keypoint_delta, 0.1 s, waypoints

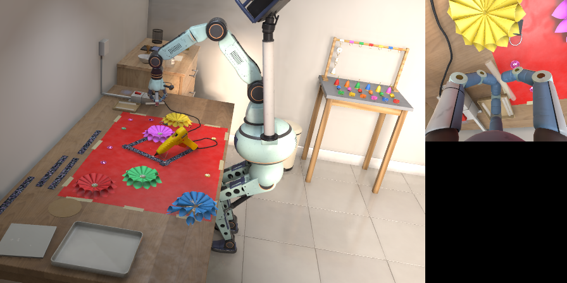R -189 886 2120, 8 99 7, -82 11 -56, 6, tips 0 -8 132, 16 9 133, -6 3 133. Base. Camera 1722, 6 45 89, 99 -13 0

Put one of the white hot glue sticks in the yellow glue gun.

R571496441519493512533496514t500504498i494497497m506497496 B501499500
